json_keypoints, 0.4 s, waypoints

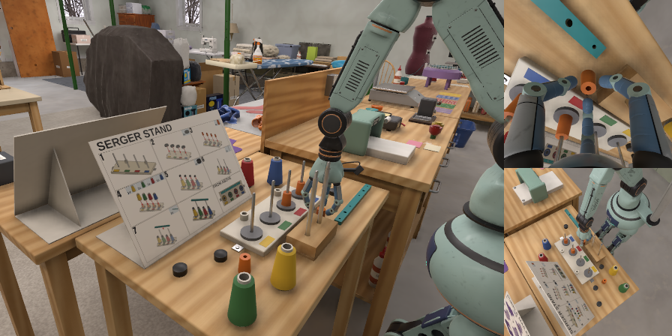R 353 62 48, 0 1 -100, -24 97 1, 38, tips 0 -27 146, 24 14 147, -23 13 146. Camera 38 811 505, 55 -73 -41, -78 -62 5
{"arm": {"points": [353.2, 60.8, 167.8, 359.6, 33.5, 47.6, 345.7, 89.8, 48.0], "thumb": [0.0, -26.6, 146.1], "index": [23.7, 13.7, 146.6], "middle": [-23.5, 13.1, 146.3]}}

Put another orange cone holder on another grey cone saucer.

{"arm": {"points": [351.9, 60.4, 151.8, 355.6, 47.8, 31.7, 349.0, 75.1, 31.9], "thumb": [0.0, -20.6, 146.2], "index": [15.6, 9.4, 145.9], "middle": [-16.5, 9.3, 145.5]}}
